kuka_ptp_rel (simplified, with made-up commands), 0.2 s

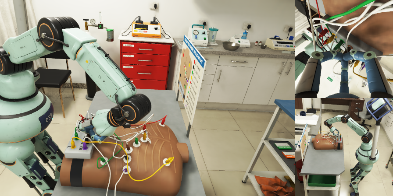R joints 32 54 66 -3 105 64, 359 -262 148, -68 33 -65, -22 -94 -24, 0, tips 0 -9 133, 6 3 131, -6 6 134. Torso joints 303. Base. Camera 538 -828 631, 5 86 -50, 100 -2 6

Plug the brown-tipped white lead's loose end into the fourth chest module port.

PTP_REL {A1 0.02, A2 0.34, A3 -0.04, A4 -0.01, A5 -0.29, A6 -0.01}
GRIP(0.0)
